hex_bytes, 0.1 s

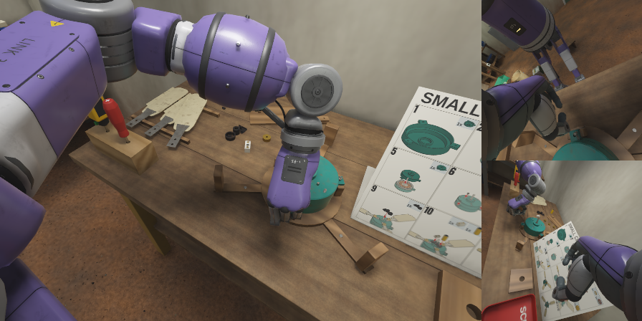R 477 165 54, 0 100 0, -34 0 94, 16, tips 17 25 106, 17 69 108, 6 44 74, -10 40 66. L 79 384 242, 12 97 19, 29 -22 93, 4, tips 17 -32 106, 18 -59 106, 6 -44 74, -10 -40 65. Base. Head 32 47. Camera 487, 0 73 68, 100 0 0

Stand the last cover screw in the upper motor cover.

800800800800800800D528008008008008008008008008008008008008037FB8017E080894AEFF800800800800800800800800800800800800800800800800800
